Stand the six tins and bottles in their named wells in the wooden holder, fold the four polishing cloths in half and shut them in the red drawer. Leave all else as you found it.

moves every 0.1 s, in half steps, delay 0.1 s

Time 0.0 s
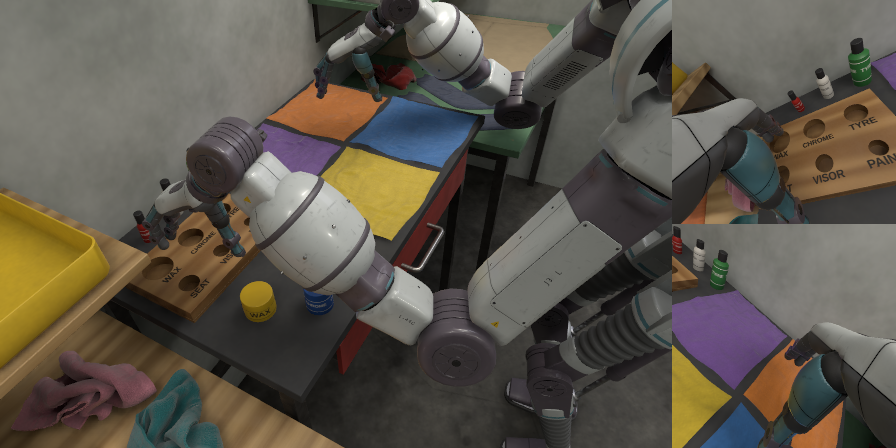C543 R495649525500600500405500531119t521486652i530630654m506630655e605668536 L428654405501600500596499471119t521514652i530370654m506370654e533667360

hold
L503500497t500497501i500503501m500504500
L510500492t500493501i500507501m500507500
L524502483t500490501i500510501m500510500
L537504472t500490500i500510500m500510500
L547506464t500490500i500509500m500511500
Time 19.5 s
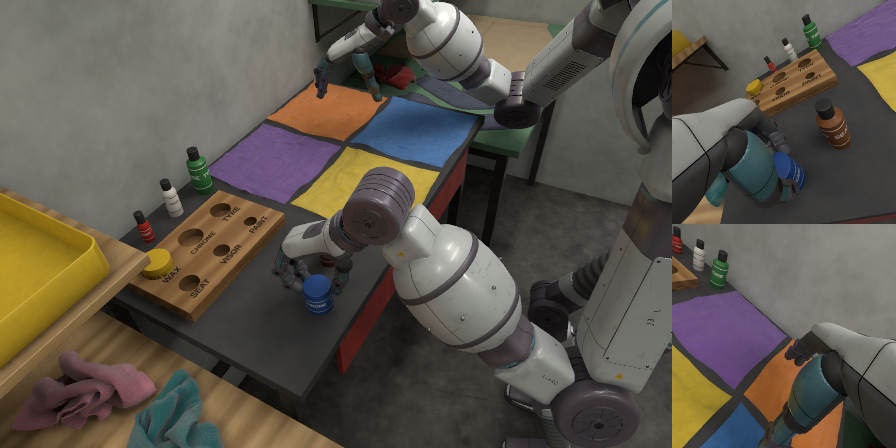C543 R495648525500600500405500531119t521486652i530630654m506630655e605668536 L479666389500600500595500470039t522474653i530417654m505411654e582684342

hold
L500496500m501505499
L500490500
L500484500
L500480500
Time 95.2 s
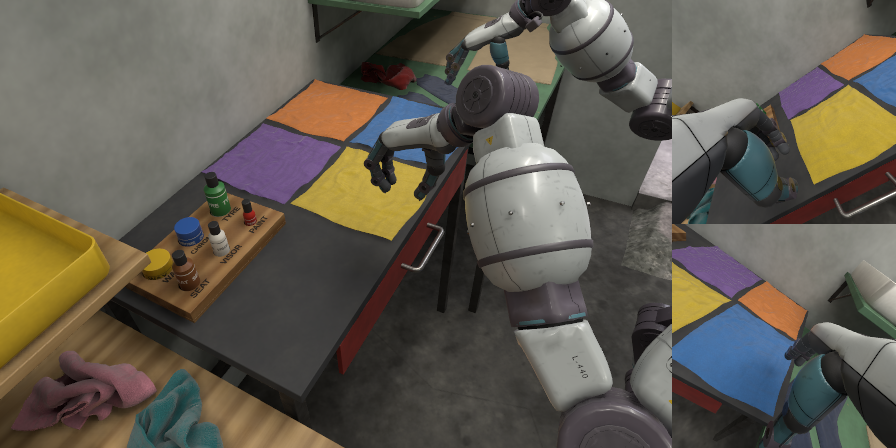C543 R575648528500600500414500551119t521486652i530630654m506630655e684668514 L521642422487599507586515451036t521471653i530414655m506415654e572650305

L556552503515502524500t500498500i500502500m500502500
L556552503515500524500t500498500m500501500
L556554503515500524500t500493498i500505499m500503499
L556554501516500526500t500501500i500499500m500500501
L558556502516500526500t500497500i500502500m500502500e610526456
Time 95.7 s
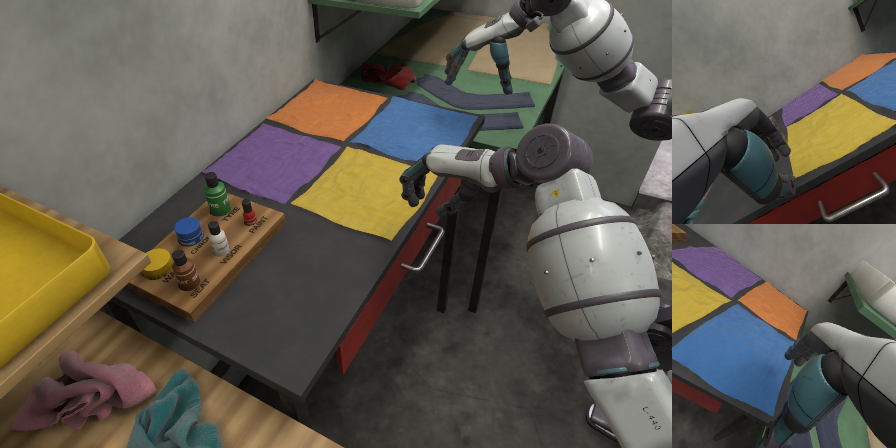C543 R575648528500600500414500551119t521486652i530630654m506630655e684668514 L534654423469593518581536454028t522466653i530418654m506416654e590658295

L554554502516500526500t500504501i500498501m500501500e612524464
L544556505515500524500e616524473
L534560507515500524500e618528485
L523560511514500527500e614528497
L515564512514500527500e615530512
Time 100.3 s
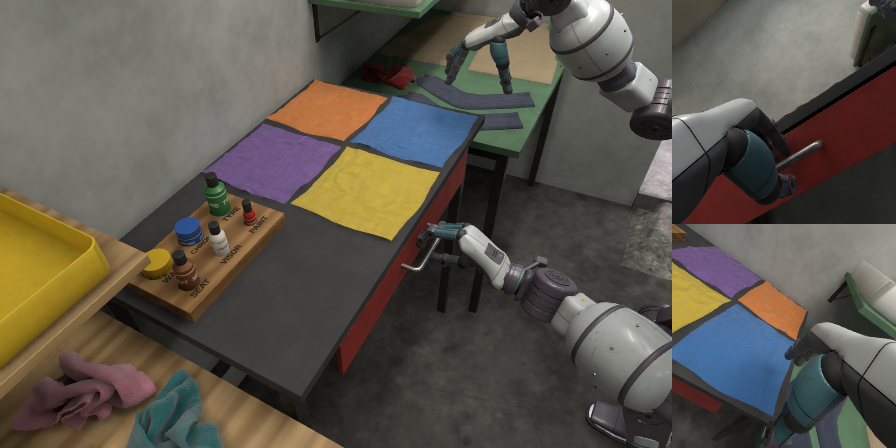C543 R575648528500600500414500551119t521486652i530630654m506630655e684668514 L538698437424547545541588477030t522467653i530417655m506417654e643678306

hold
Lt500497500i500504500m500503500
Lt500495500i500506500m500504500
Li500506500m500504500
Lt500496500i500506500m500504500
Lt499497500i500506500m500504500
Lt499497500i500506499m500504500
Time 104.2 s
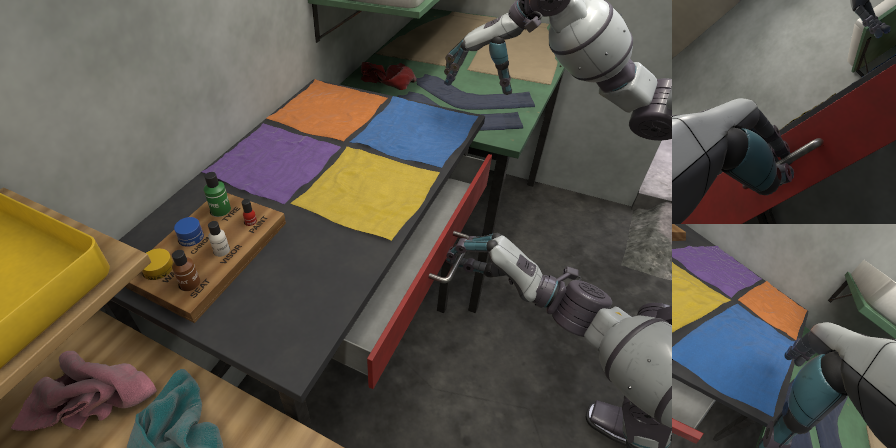C543 R575649529500600500414500551119t521486652i530630654m506630655e684668514 L553699428423546544540589477000t522452652i530432655m506432654e651672294

L548498474
L548498474
L548498474
L550498473
L550498473
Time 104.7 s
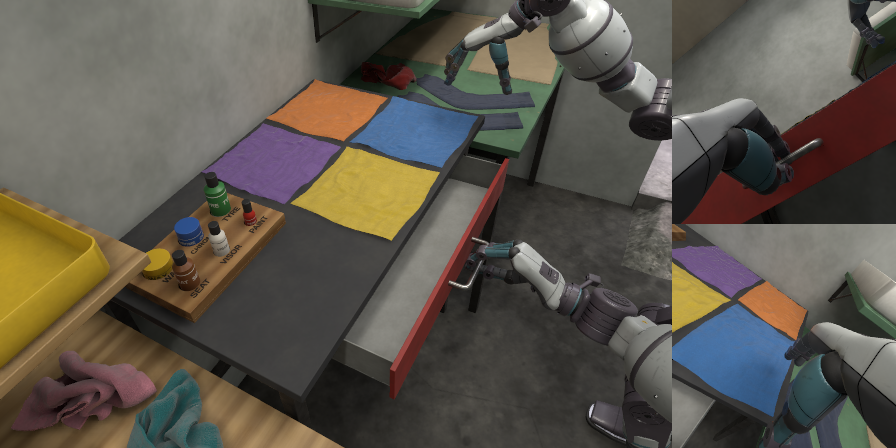C543 R575649529500600500414500551119t521486652i530630654m506630655e684668514 L561699423423546545540589477000t522452652i530432655m506432654e654668289

L550498473
L548498474
L548498474
L548500474
L546500475
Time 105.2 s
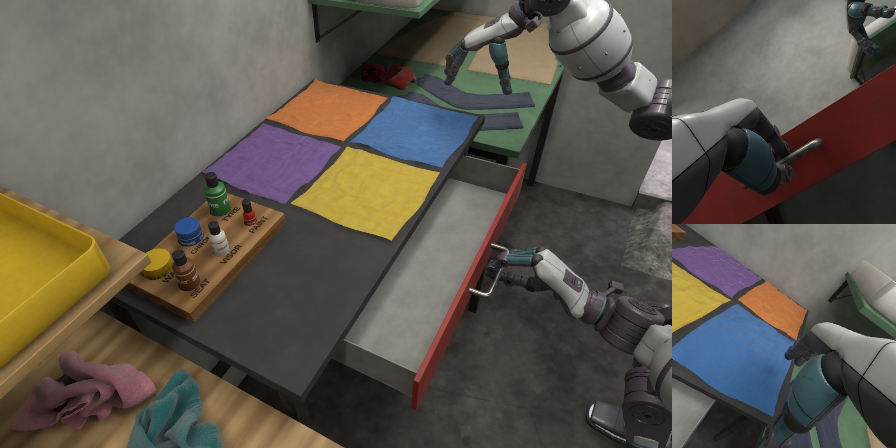C543 R575649529500600500414500551119t521486652i530630654m506630655e684668514 L570699418423546545540589477000t522452652i530432655m506432654e658664283

L543500478
L537500480
L534500483
L529498487
L524498489
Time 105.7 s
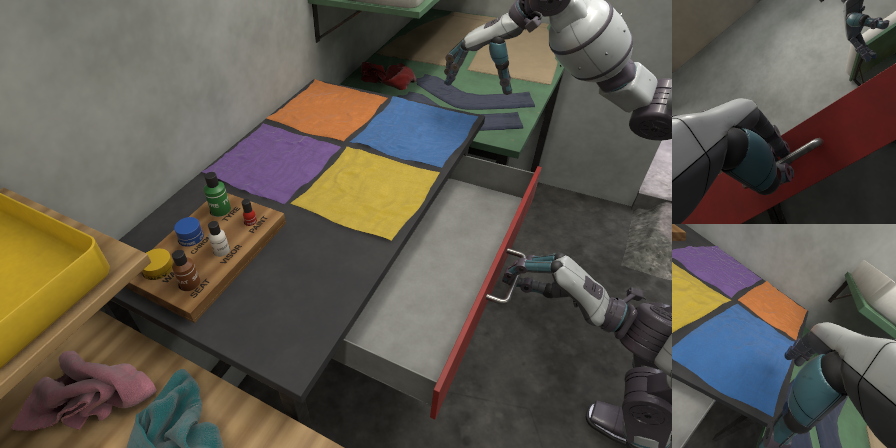C543 R575649528500600500414500551119t521486652i530630654m506630655e684668514 L578699414423546545540589477000t522452652i530432655m506432654e660660279

L520500491
hold
L517498494
L515498495
hold
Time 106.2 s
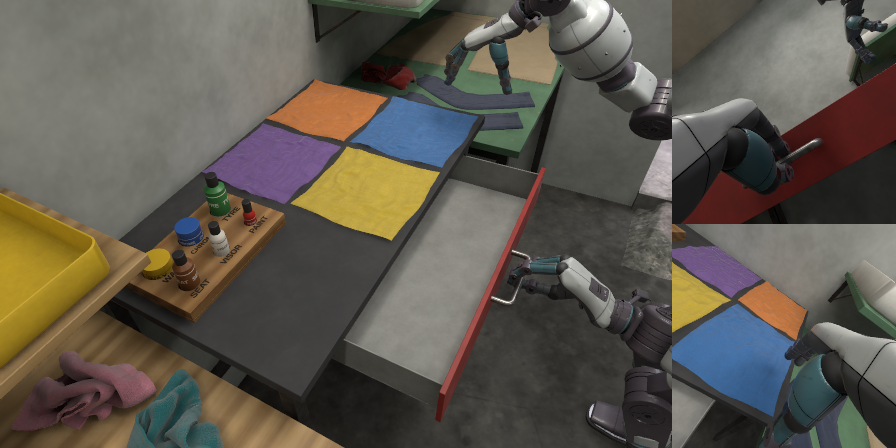C543 R575649529500600500414500551119t521486652i530630654m506630655e684668514 L579699413423546545540589477000t522452652i530432655m506432654e661659278

hold
L515498495
L518500491
L522500490
L524498489
L524498489
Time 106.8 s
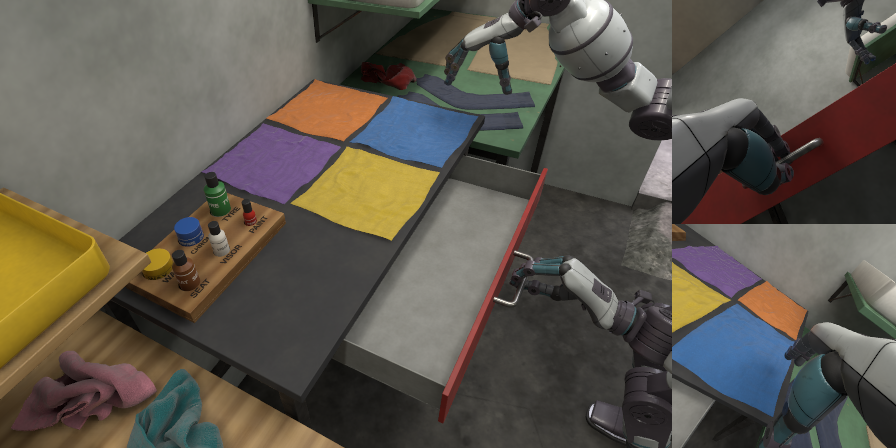C543 R575649529500600500414500551119t521486652i530630654m506630655e684668514 L581699412423546545540589477000t522452652i530432655m506432654e661658277

L524498489
L524500489
L526500489
L526498489
L526498489
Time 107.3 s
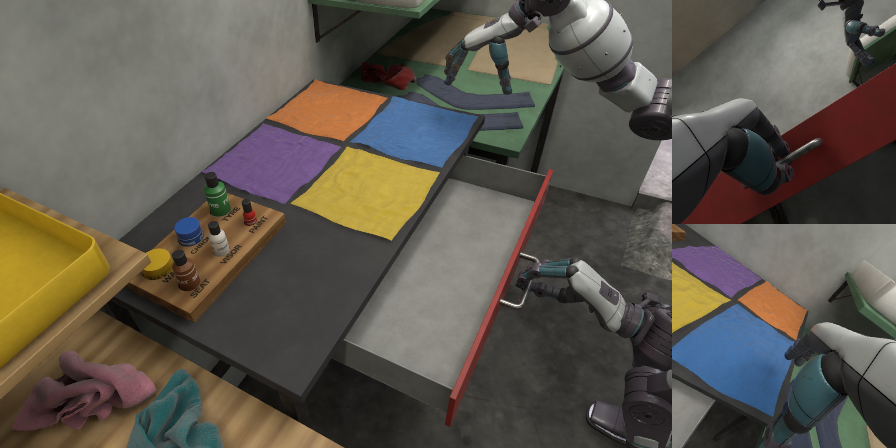C543 R575649529500600500414500551119t521486652i530630654m506630655e684668514 L584699410423546545540589477000t522452652i530432655m506432654e662656276

L524500489
L524500489
L524498489
L524498489
L524500489
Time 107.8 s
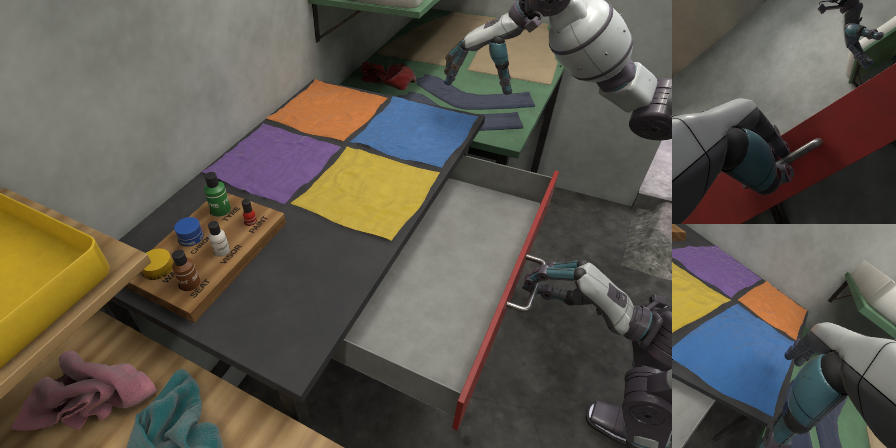C543 R575649528500600500414500551119t521486652i530630654m506630655e684668514 L586699409423546545540589477000t522452652i530432655m506432654e663655274

L524500489
L524500489
L524498489
L526498489
L526500489
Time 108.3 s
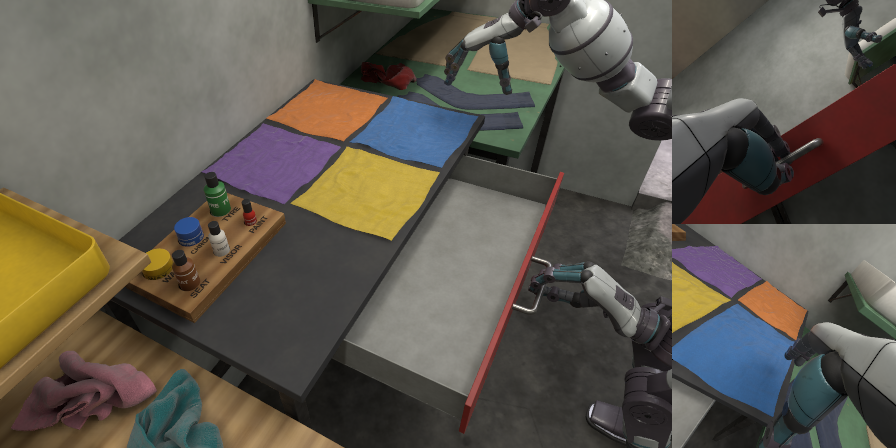C543 R575649529500600500414500551119t521486652i530630654m506630655e684668514 L589699407423546545540589477000t522452652i530432655m506432654e663654273

L524500489
L524500489
L524500489
L526500489
L526500489
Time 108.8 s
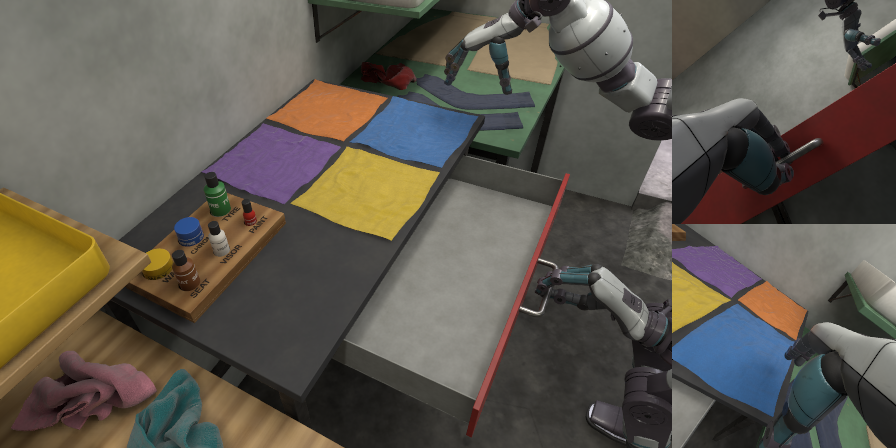C543 R575649529500600500414500551119t521486652i530630654m506630655e684668514 L591699406423546545540589477000t522452652i530432655m506432654e664652272

L526500489
L524500489
L524500489
L522500490
hold
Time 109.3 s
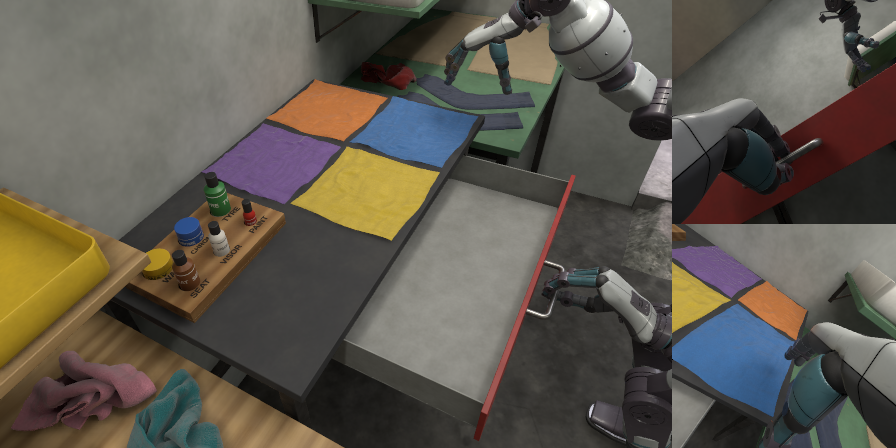C543 R575649529500600500414500551119t521486652i530630654m506630655e684668514 L594699404423546545540589477000t522451652i530432655m506432654e665651270

hold
hold
L502500499
hold
hold
hold
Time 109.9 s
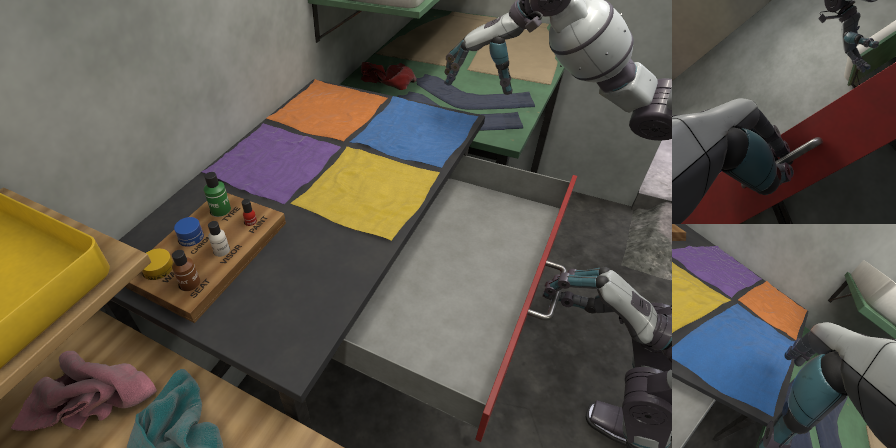C543 R575649528500600500414500551119t521486652i530630654m506630655e684668514 L594699404424546545540589477000t522451652i530433654m506433654e665651270

L500500500
hold
hold
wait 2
L500500500
hold
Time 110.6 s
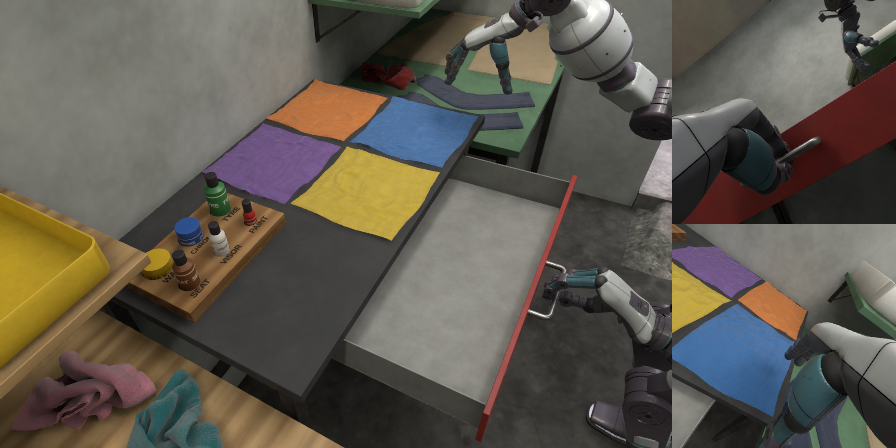C543 R575648528500600500414500551119t521486652i530630654m506630655e684668514 L593699404424546545540589477000t522449651i530434654m507436652e664651271

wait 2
Lt502481492
Lt501491497i500506498m500502500
Lt500501500i500499500m500499500
Lt500502500i500498500
hold
Lt500501500i500499500m500499500
Li500499500m500498500
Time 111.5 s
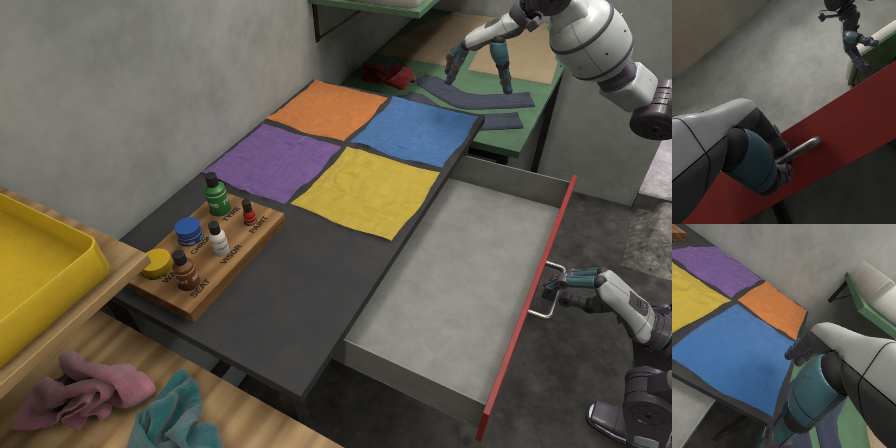C543 R575648528500600500414500551119t521486652i530630654m506630655e684668514 L593699404423546545540589477000t522452651i530432654m506435652e664651271

Lt500505500i500494500m500493500
Lt500512501i500490500m500490500
Lt500515501i500487500m500484501
Lt500510501i500490501m499488502
hold
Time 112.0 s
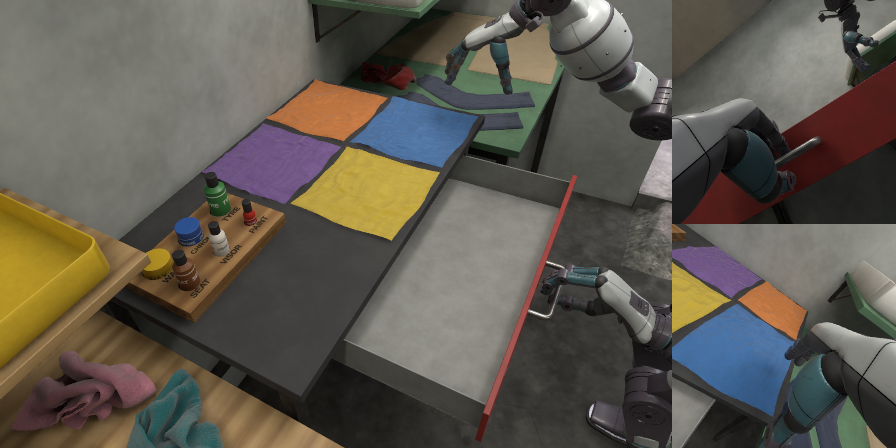C543 R575648528500600500414500551119t521486652i530630654m506630655e684668514 L594699404423546545540589477027t521466652i530419654m506419653e664651271

Lt500501501
hold
hold
R497500499t500502501i500498501m500498500 L513496495t500502500i500498500m500498500
Rt500505501i500495501m500494500 L524490489t500505500i500495500m500495500
R497500497t500508501i500492501m500491500 L522490490t500508500i500492500m500492500
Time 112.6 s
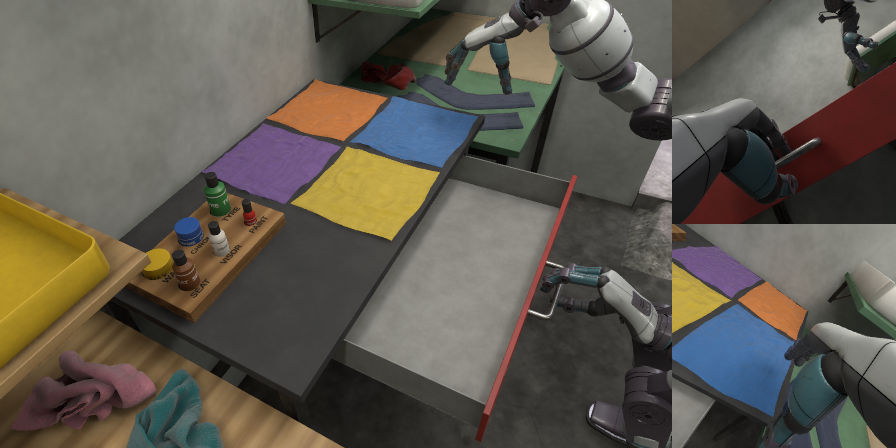C543 R574649528500600500414500551118t521489653i530627654m506628654e684668514 L596698403424547545541589477034t521469653i530415655m505415654e665650269

R494500496t500510501i500491500m500490500 L514490493498500501500t500509500i500491500m500491500
R492502495t500510500i500490500m500490500 L512490493
R490502495t500510500i500490500m500490500 L512486493
R489502493t500510500i500490500m500489500 L512482491499500498500
R487502492500498500500t500511500i500490500m500489500 L514478491
